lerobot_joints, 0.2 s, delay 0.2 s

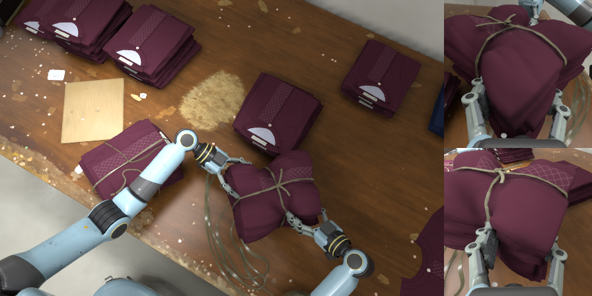R joints 53 31 63 84 -91 -64, 663 -318 144, 38 81 -45, 90 -43 -1, 68. L joints 65 -16 45 57 -85 -71, 651 -136 143, 0 -92 -38, -100 0 2, 80. Torso joints 325. Camera 301 -209 1238, 35 16 -92, 50 -87 4
{"right_j1.pos": 53.3, "right_j2.pos": 30.8, "right_j3.pos": 63.4, "right_j4.pos": 83.6, "right_j5.pos": -91.4, "right_j6.pos": -64.1, "right_grip.pos": 65, "left_j1.pos": 64.6, "left_j2.pos": -16.3, "left_j3.pos": 45.3, "left_j4.pos": 56.5, "left_j5.pos": -85.3, "left_j6.pos": -71.0, "left_grip.pos": 77, "t1.pos": 324.5}

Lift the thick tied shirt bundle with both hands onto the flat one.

{"right_j1.pos": 53.2, "right_j2.pos": 30.4, "right_j3.pos": 63.6, "right_j4.pos": 84.5, "right_j5.pos": -91.3, "right_j6.pos": -63.9, "right_grip.pos": 56, "left_j1.pos": 64.3, "left_j2.pos": -17.0, "left_j3.pos": 45.7, "left_j4.pos": 56.4, "left_j5.pos": -84.9, "left_j6.pos": -71.0, "left_grip.pos": 68, "t1.pos": 329.9}
